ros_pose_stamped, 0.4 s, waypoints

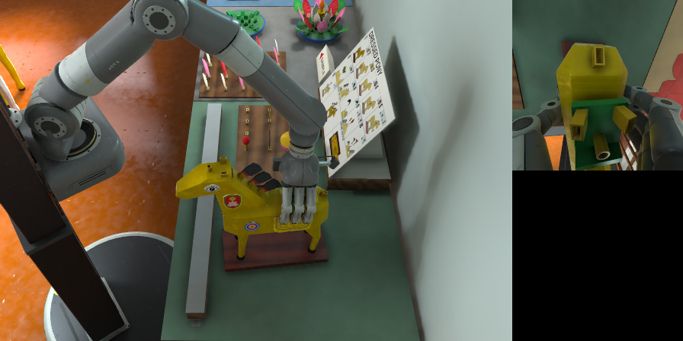R 468 -387 206, -20 -14 -97, -47 -85 22, 85, tips 0 -66 176, 30 42 179, 0 42 178, -30 43 179. Base. Camera -23 -949 1266, 35 52 -78, 82 -57 -1
pose: {position: {x: 0.4681, y: -0.3870, z: 0.2065}, orientation: {x: 0.960, y: -0.253, z: -0.078, w: 0.093}}
gripper: {position: 0.0854}
thumb: {thumb_x: 0.0000, thumb_y: -0.0663, thumb_z: 0.1756}
index: {index_x: 0.0303, index_y: 0.0417, index_z: 0.1788}
middle: {middle_x: 0.0000, middle_y: 0.0424, middle_z: 0.1784}
ring: {ring_x: -0.0303, ring_y: 0.0432, ring_z: 0.1786}
base: {forward: 0.0000, left: 0.0000, turn_left: 0.000}

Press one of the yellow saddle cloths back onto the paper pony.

pose: {position: {x: 0.4834, y: -0.3665, z: 0.2055}, orientation: {x: 0.946, y: -0.303, z: -0.078, w: 0.083}}
gripper: {position: 0.0705}
thumb: {thumb_x: 0.0000, thumb_y: -0.0490, thumb_z: 0.1758}
index: {index_x: 0.0303, index_y: 0.0332, index_z: 0.1779}
middle: {middle_x: 0.0000, middle_y: 0.0318, middle_z: 0.1770}
ring: {ring_x: -0.0303, ring_y: 0.0310, ring_z: 0.1770}
